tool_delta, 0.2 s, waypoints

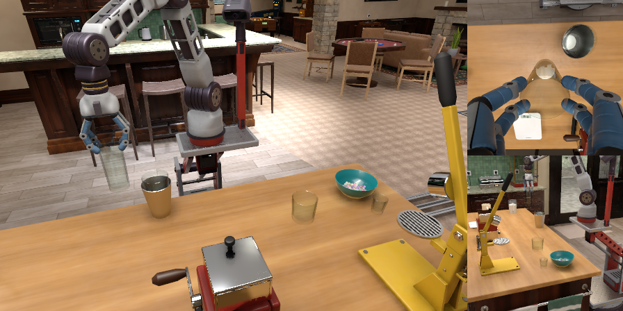R -353 354 727, -1 100 -1, 96 1 28, 46, tips 19 -32 146, 18 30 146, -18 32 146, -18 -31 146. Base. Camera 673, -1 48 88, 100 2 0

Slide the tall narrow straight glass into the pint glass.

R532548497499500500485t500513497i500480495m500479495r500520495 B500500500
